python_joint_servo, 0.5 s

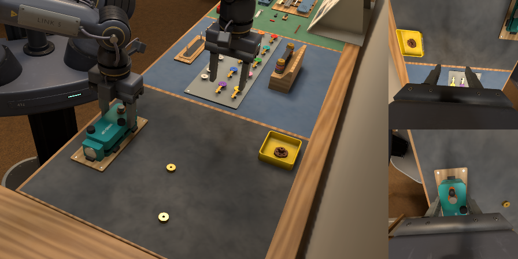R joints -19 61 43 85 -53 73 -53, 400 127 47, 0 0 -100, 74 68 0, 57. L joints 16 18 2 90 -22 69 -54, 450 373 132, 0 0 -100, -74 -67 0, 60. Torso joints 476. Base. Camera 1118 -32 643, -68 34 -65, 39 92 7
right.servo_j([-0.329, 1.072, 0.756, 1.482, -0.931, 1.279, -0.931])
right.gripper.move(0.057)
left.servo_j([0.278, 0.307, 0.039, 1.572, -0.381, 1.196, -0.950])
left.gripper.move(0.060)
torso.move(0.476)
base.move(0.000, 0.000, 0.000)

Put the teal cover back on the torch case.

right.servo_j([-0.329, 1.078, 0.750, 1.487, -0.937, 1.270, -0.927])
right.gripper.move(0.052)
